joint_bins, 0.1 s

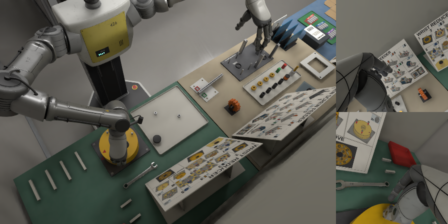R joints 111 58 -114 107 -107 71 -68, 611 -232 85, 0 0 -100, 78 -62 0, 9, tips 15 31 135, 17 66 136, 7 47 80, -11 44 71. L joints 80 83 -34 110 88 -98 45, 590 381 405, 0 0 -100, -100 0 0, 104, tips 9 10 133, 25 -112 135, 7 -113 135, -11 -113 131. Torso joints 646. Base. Camera 915 -278 1025, -35 31 -88, 60 80 4

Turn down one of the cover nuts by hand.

129 130 128 134 127 129 131 10 128 128 128 128 128 128 128 128 128 128 128 128 128 128 128 128 128 128 128 255 128 128 128 128 128 128 128 128 128 128 128 128 128 128 128 128
